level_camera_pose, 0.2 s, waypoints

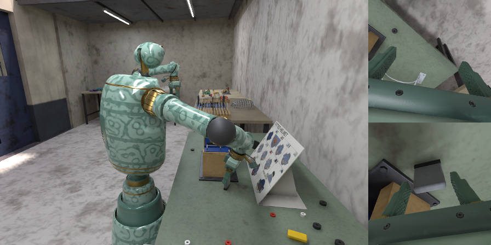R 197 512 892, -27 95 15, -49 0 -87, 70. L -74 212 1490, 0 100 0, -39 0 92, 110. Base. Camera 1327, 0 26 97, 100 2 0
R549628473473595515451500413070 L482553623500600500461500592110 B500500500

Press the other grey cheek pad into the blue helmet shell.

hold
